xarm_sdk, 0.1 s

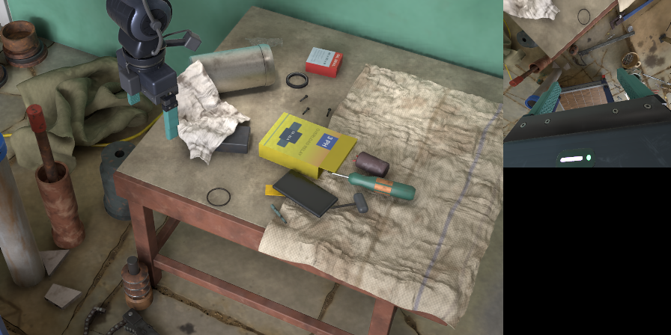R 679 -157 307, 0 0 -100, 0 -100 0, 105. Camera 172 -1022 1246, 44 51 -74, 76 -65 0
arm.set_servo_cartesian([679.1, -157.3, 307.2, -180.0, 0.1, -0.2])
arm.set_gripper_position(812)

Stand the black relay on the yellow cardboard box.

arm.set_servo_cartesian([709.7, -148.0, 282.0, -180.0, 0.1, -1.2])
arm.set_gripper_position(781)
